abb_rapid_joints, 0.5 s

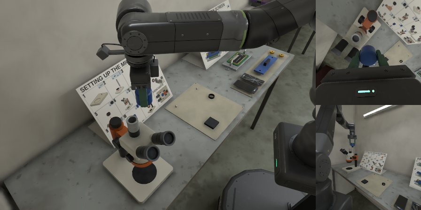R joints -23 40 48 0 92 1, 638 178 1151, 0 -1 -100, 37 -93 1, 47. Torso joints 472. Base. Camera 443 575 1564, 25 -65 -72, -94 -33 -3
MoveAbsJ [-23.4,40.2,48.1,-0.3,92.1,1.4], vmax, fine, tool0;
g_MoveTo 47.4;
Set_torso [472.4];
Set_base [0.0,0.0,0.0];

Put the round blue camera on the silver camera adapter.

MoveAbsJ [-27.0,45.8,37.8,-0.2,96.5,1.3], vmax, fine, tool0;
g_MoveTo 37.4;
